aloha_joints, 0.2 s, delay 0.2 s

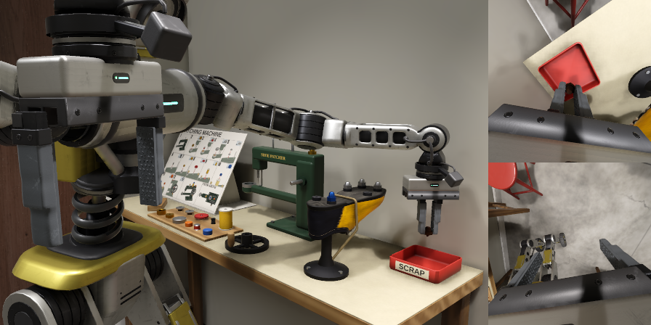R joints 6 106 15 123 -65 97 -144, 301 -354 327, 0 0 -100, 0 -100 0, 110. L joints 62 51 -57 62 -110 90 117, 519 432 101, 0 0 -100, -93 -36 0, 17. Torso joints 386. Base. Camera 561 -628 426, -42 89 -17, 90 43 -1
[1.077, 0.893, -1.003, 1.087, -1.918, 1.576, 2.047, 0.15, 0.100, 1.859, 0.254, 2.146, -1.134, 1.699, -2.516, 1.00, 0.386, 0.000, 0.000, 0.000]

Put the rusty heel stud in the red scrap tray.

[1.000, 0.842, -1.022, 0.992, -1.937, 1.452, 2.011, 0.00, 0.101, 1.858, 0.253, 2.147, -1.134, 1.699, -2.515, 1.00, 0.386, 0.000, 0.000, 0.000]
